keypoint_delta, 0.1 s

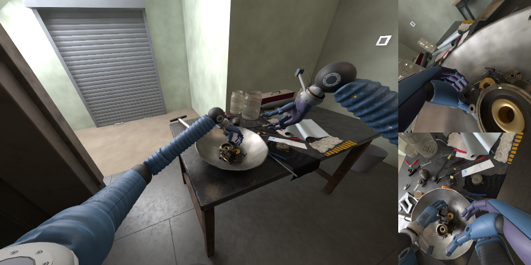R 278 281 509, -83 51 23, 56 79 26, 77, tips 15 -4 142, 24 88 142, 6 88 142, -9 32 71. L 166 508 640, 0 100 0, -93 0 -37, 76, tips 15 4 142, 23 -87 142, 6 -87 142, -10 -88 137. Camera 539, -3 54 84, 100 6 0

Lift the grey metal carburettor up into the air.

R490509494498478514493494505t500499499i500500500m500500500r500500500 L500500500514500505486500495t500491502i500509500m500509500r500509500
